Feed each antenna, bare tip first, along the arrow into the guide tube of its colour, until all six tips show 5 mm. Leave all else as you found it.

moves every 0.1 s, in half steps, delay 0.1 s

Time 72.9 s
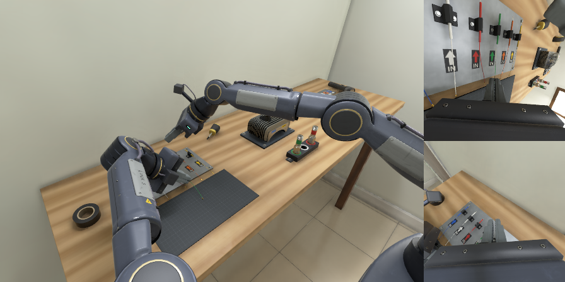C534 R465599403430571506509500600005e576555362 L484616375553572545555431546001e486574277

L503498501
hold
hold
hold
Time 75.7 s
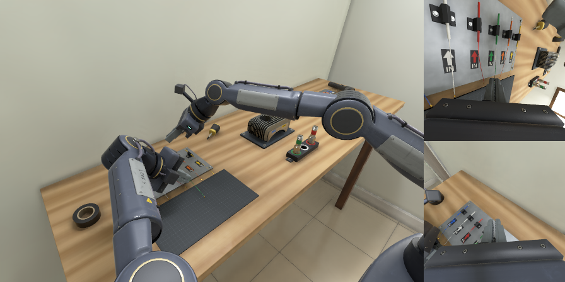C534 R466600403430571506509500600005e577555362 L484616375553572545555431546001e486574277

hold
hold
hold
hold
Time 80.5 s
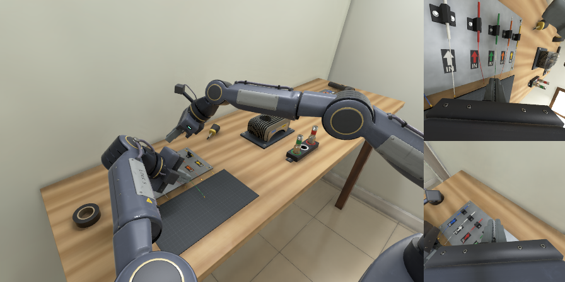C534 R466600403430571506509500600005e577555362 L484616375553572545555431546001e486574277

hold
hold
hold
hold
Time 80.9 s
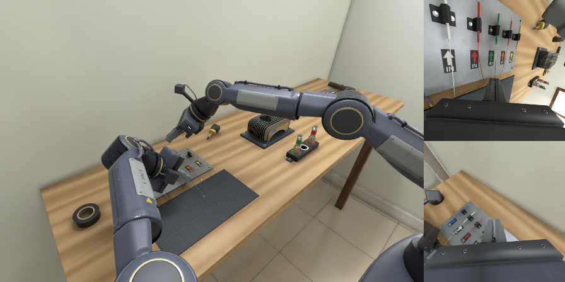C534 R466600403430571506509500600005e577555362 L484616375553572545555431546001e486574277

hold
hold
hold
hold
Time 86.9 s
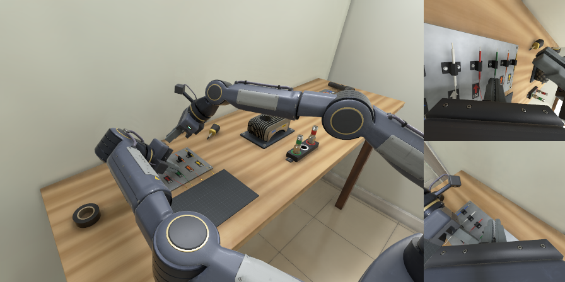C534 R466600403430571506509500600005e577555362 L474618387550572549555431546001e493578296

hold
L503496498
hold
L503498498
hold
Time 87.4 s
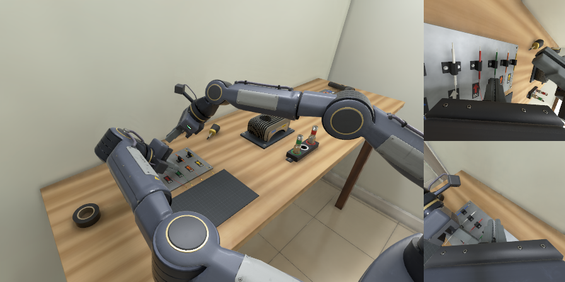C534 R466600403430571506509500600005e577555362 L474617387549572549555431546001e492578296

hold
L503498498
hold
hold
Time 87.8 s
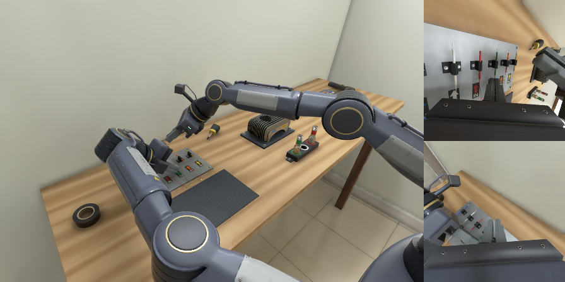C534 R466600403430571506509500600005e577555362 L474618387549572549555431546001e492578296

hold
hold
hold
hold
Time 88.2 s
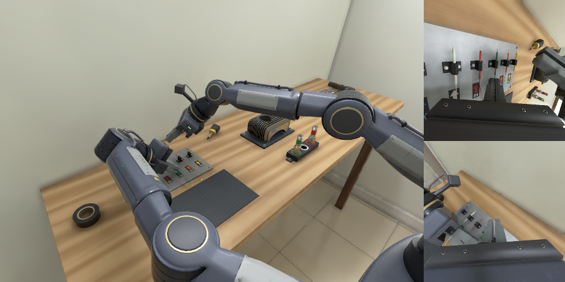C534 R466600403430571506509500600005e577555362 L474618387549572549555431546001e492578296

hold
hold
hold
hold
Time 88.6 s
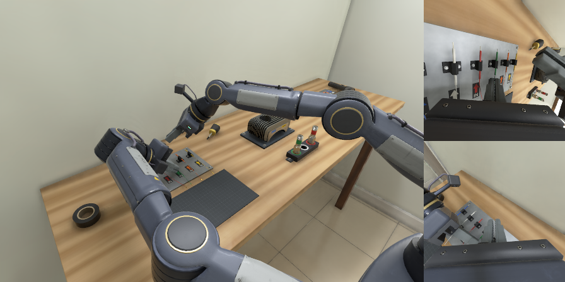C534 R466600403430571506509500600005e577555362 L474618387549572549555431546001e492578296

hold
hold
L503498498500500500508
hold
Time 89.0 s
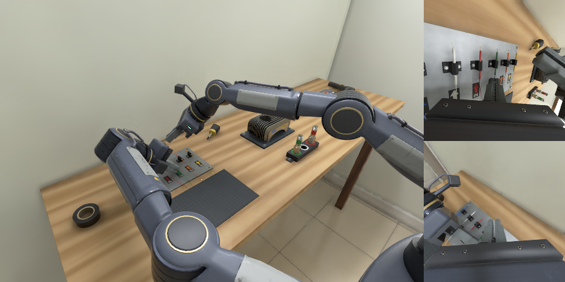C534 R466600403430571506509500600005e577555362 L474618387549572549555431546001e492578296

hold
hold
hold
hold
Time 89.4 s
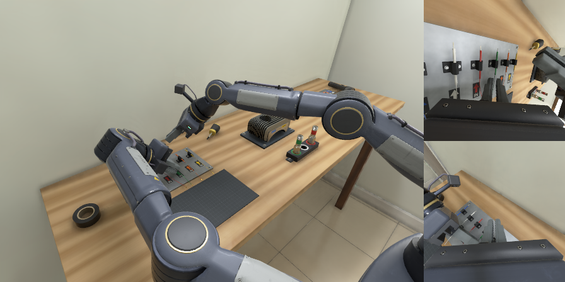C534 R466600403430571506509500600005e577555362 L474618387550572549555431546007e492578296

hold
R512490500 L501478495504494507500
R519484500 L500458488508486514500
R522476498 L502440480511482519500
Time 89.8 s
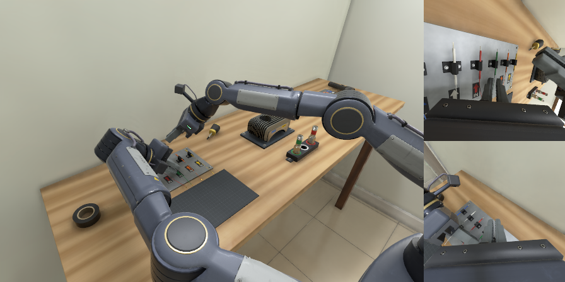C534 R466600403430571506509500600005e577554362 L474617387548572550555431547007e491577294

R524480497500500500536 L509440480511482519533
R526480501 L514440480512480521500
R526478501 L517442478512480521500
R523480500 L515448479511482519500
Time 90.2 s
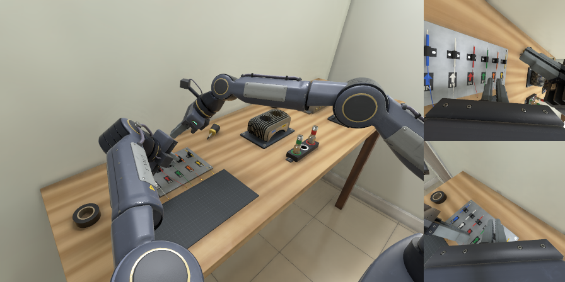C534 R471595403430571506509500600005e581546362 L474605383530573561558435549007e487565275

R521484499 L515456482509486515500
R512490500 L510474489505492509500
R507494500
hold
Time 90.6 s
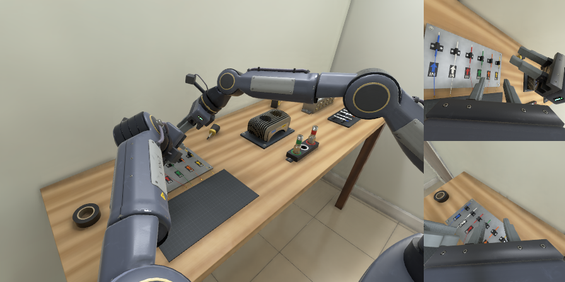C534 R474592403430571506509500600041e584542362 L477596380515571568560438551040e488556264

hold
hold
hold
hold
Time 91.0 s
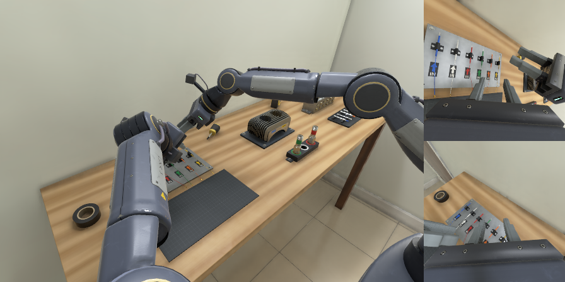C534 R474592403430571506509500600041e584542362 L477596380516571568560438551040e488556264

hold
hold
hold
hold
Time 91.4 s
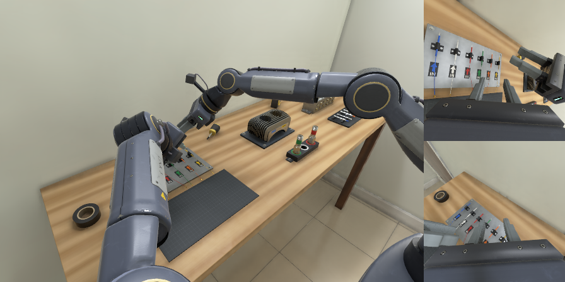C534 R474592403430571506509500600041e584542362 L477596380516571568560438551040e488556264

hold
hold
hold
hold
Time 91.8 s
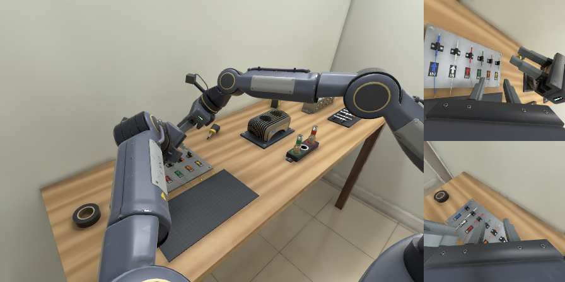C534 R474592403430571506509500600041e584542362 L477596380516571568560438551040e488556264

done
